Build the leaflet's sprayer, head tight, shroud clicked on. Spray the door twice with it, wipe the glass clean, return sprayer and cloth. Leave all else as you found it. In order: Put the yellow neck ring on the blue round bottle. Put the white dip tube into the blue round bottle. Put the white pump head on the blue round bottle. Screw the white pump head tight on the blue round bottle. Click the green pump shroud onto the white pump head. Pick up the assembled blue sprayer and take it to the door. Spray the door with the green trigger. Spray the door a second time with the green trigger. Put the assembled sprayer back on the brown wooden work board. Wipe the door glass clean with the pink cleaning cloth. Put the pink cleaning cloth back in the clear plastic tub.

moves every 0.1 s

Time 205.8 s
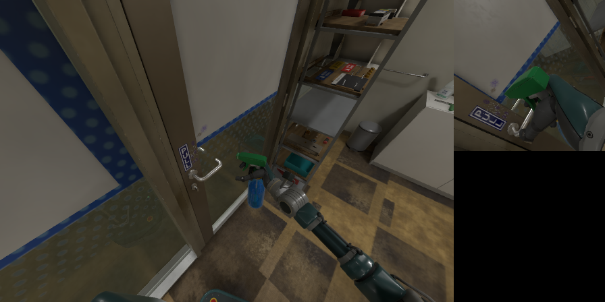C545 R514626347406514531531500595039t504489620i519541615m505547620r491518568l476517573e594620239 E517546

R499483518500499498500
R500470530500498498500
R502461536499497499500
R505451533499497499500
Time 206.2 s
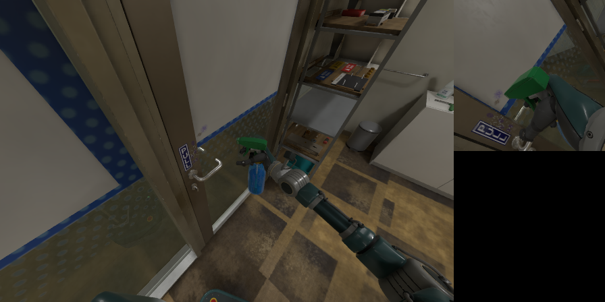C545 R515613359405513528528500596039t504490620i519541615m505547620r491518568l476517573e596611251 E517546

R508446523499497498500
R511444504499497498500e525444517
R513444487499497498500e529446501
R514449471499497499500e529455486
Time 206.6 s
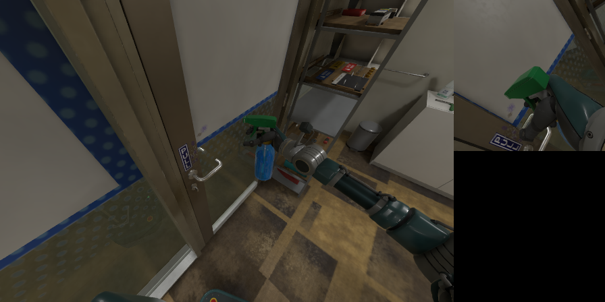C545 R519594361404514524525500597039t504490620i519541615m505547620r491518568l476517573e606591258 E517546

R513453463500497499500e528462477
R511462460499497499500e525469472
R508469463e521472473
R504480473499498498500e514479480
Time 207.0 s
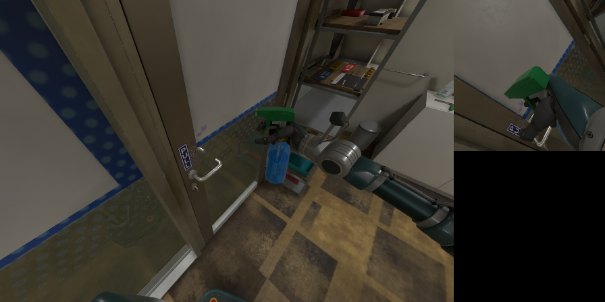C545 R525577346403514521522501598039t504490620i519541615m505547620r491518568l476517573e615579248 E517546

R500488484e508486489
R497495493500499499500e504490496
hold
hold
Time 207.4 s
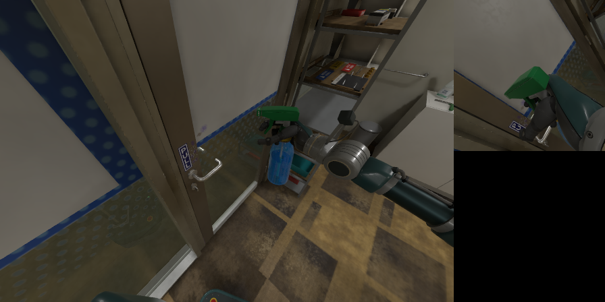C545 R526575343403514520521500598039t504490620i519541615m505547620r491518568l476517573e617576245 E517546

hold
hold
hold
hold
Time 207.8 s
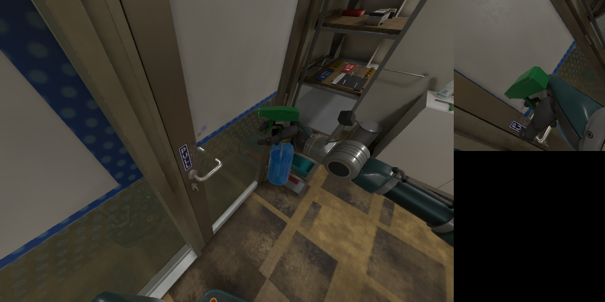C545 R526575343403514520520500598039t504490620i519541615m505547620r491518568l476517573e617576245 E517546

R496499498
hold
hold
hold
